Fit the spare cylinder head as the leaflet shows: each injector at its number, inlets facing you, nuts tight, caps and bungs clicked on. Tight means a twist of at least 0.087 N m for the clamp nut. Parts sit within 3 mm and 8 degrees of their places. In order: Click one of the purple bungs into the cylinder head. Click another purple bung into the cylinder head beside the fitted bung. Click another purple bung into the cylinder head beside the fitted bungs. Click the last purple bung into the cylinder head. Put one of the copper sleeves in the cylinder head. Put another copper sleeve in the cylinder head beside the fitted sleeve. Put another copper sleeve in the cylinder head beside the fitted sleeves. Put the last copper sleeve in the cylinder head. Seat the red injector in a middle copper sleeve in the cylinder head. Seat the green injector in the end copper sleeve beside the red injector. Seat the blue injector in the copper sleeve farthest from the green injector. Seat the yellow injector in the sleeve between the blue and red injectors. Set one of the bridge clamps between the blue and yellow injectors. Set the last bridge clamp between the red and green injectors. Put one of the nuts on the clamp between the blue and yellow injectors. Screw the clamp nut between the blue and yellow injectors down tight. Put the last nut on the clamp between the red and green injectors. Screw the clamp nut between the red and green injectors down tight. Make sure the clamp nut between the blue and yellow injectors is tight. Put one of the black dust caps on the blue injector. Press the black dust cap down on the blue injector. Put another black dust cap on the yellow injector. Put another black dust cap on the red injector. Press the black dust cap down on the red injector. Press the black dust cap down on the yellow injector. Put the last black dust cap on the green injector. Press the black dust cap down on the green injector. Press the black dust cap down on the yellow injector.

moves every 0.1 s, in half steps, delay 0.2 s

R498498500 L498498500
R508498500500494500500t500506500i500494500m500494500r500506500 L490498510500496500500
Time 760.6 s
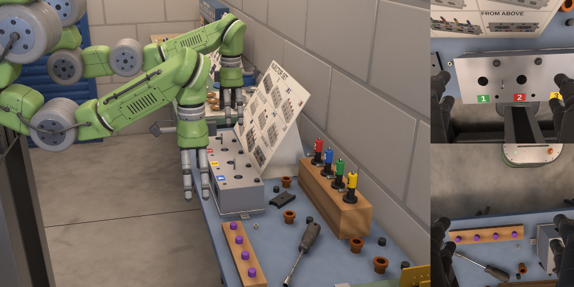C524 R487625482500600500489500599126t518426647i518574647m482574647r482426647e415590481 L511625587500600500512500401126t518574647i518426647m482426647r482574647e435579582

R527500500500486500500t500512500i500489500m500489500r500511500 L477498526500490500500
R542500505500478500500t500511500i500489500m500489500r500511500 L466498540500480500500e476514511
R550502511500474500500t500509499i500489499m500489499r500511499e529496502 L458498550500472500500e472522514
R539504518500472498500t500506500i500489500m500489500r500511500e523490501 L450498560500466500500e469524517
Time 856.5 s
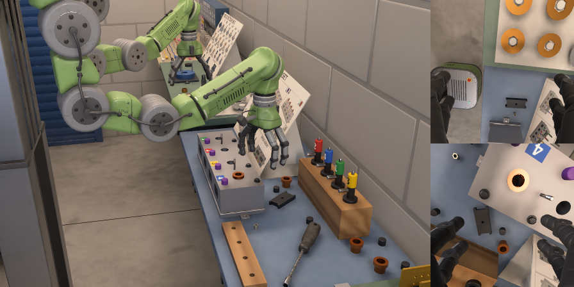C524 R532638537499600499437500578096t518444647i518557646m482556647r482444647e463597506 L476622672500600500596500527126t518574647i518426647m482426647r482574647e430584615

R555544518502538498500
R556546520502538498500
R554544521502536498500
R545534517501530496500
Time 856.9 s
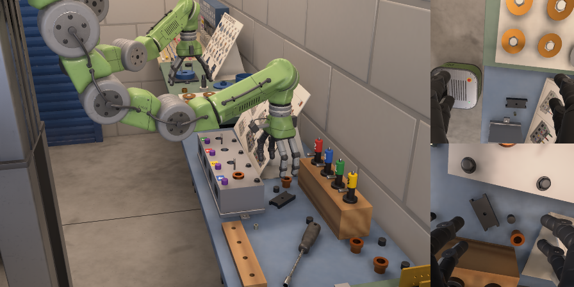C524 R543647541499600499461500592096t518444647i518557646m482556647r482444647e473599510 L476622672500600500596500527126t518574647i518426647m482426647r482574647e430584615

R534526513501524496500
R516514507
R504504501503504497500
hold
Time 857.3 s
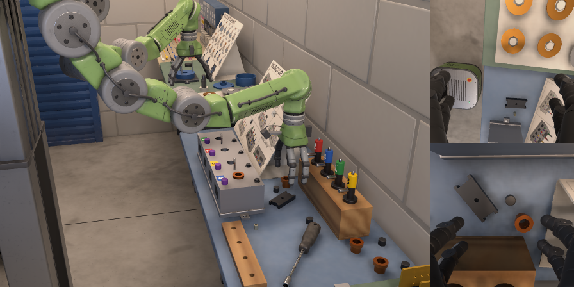C524 R552654545499600499481501598096t518444647i518557646m482556647r482444647e481595514 L476622672500600500596500527126t518574647i518426647m482426647r482574647e429584615

R497500497
R497502497
R498514498
R500526498
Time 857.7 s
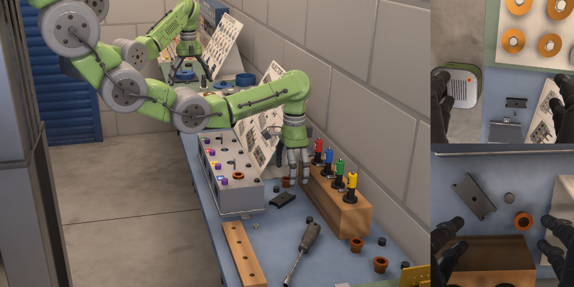C524 R552655545500600501482499598096t518444647i518557646m482556647r482444647e481595514 L476622672500600500596500527126t518574647i518426647m482426647r482574647e429584615

R498532498
R498530498
R498528498500500500500
R500522498
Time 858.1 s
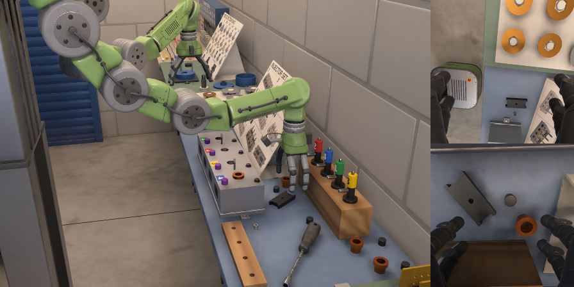C524 R552660545500600500482500598096t518444647i518557646m482556647r482444647e481596514 L476622672500600500596500527126t518574647i518426647m482426647r482574647e429584615

R498514498
hold
hold
hold
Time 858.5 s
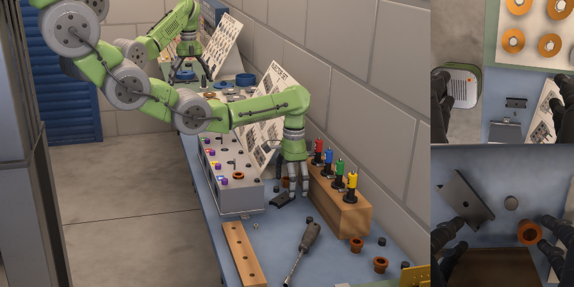C524 R553665545500600500482500598096t518444647i518557646m482556647r482444647e482596514 L476622672500600500596500527126t518574647i518426647m482426647r482574647e429584615

hold
Rt500502500i500496500m500498500r500502500
R499496496t500507500i500491500m500492500r500508500
Rt500511500i500487500m500488500r500511500
R497500497i500487500m500488500r500511500
Rt500507500i500487500m500488500r500511500
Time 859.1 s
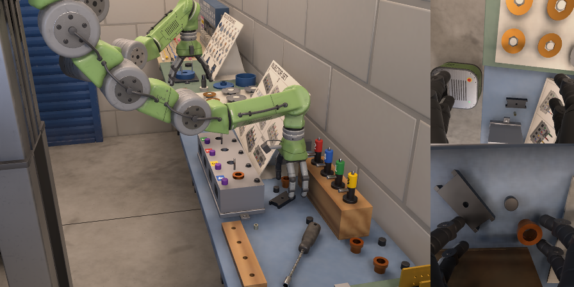C524 R553665545500600500482500598091t518446647i518553646m482554647r482446647e482596514 L476622672500600500596500527126t518574647i518426647m482426647r482574647e429584615

Rt500504500i500488500m500488500r500512500
Rt500505500i500488500m500488500r500512500
Rt500506500i500488500m500488500r500512500
Rt500509500i500488500m500488500r500512500
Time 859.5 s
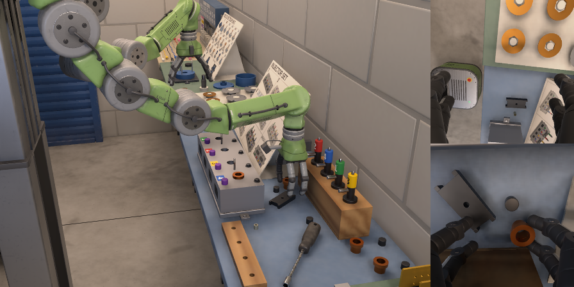C524 R552665545500600500482500598063t518457647i518537646m482538647r482462647e481596514 L476622672500600500596500527126t518574647i518426647m482426647r482574647e429584615

Rt500512500i500488500m500488500r500512500
Rt500512500i500488500m500488500r500513500
Rt500512500i500488500m500487500r500513500
Rt500513500i500489500m500488500r500512500
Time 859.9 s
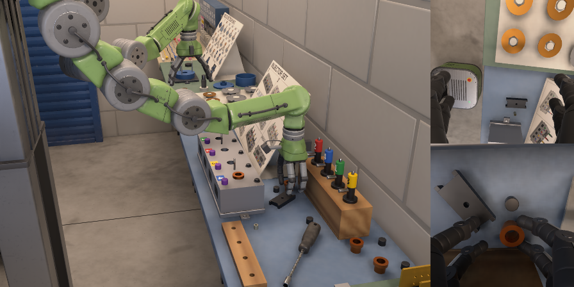C524 R552665545500600500482500598042t518466647i518525646m482526647r482474647e481596514 L476622672500600500596500527126t518574647i518426647m482426647r482574647e429584615

Rt500513500i500495500m500494500r500506500
Rt500510500i500498500
Rt500501498i500495498m500494497r500506497
Rt500500498i500492497m500491496r500509496
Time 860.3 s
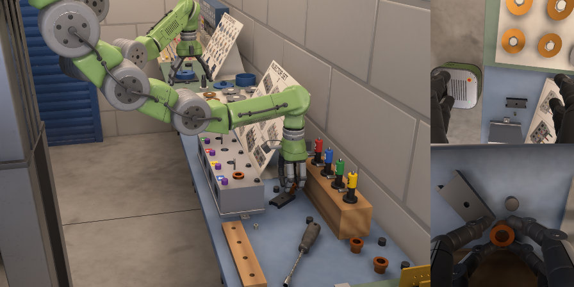C524 R553665545500600500482500598013t518484647i518513647m482513647r482486647e482596514 L476622672500600500596500527126t518574647i518426647m482426647r482574647e429584615

hold
Rt500503500i500493498m500492498r500509498
Rt500503500m500494499
hold
